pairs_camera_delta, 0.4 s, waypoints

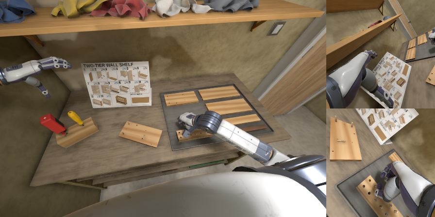R 114 110 657, -1 62 79, -52 -67 52, 9, tips 18 30 106, 18 64 108, 6 43 74, -10 40 66, -21 39 59. L -428 -111 487, 40 24 89, -63 78 8, 96, tips 15 31 112, 21 -124 112, 4 -124 113, -13 -125 109, -29 -121 88. Base. Head -14 52. Camera 663, 0 -62 -79

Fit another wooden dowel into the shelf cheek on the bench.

R: position x=+11 y=+12 z=+14 rotation rx=+0.2 ry=+1.4 rz=+1.0 grip=+1 thumb thumb_x=+0 thumb_y=+0 thumb_z=+1 index index_x=+0 index_y=+0 index_z=+0 middle middle_x=+0 middle_y=+1 middle_z=+0 ring ring_x=+0 ring_y=+0 ring_z=+0 little little_x=+1 little_y=+0 little_z=+0 | L: position x=+0 y=+0 z=+0 rotation rx=-0.1 ry=+0.0 rz=+0.0 thumb thumb_x=+0 thumb_y=+0 thumb_z=+0 middle middle_x=+0 middle_y=-1 middle_z=-1 little little_x=+0 little_y=+0 little_z=+0 | base forward=+0 left=+0 turn_left=+0.0 | head pan=+0.1 tilt=+0.0
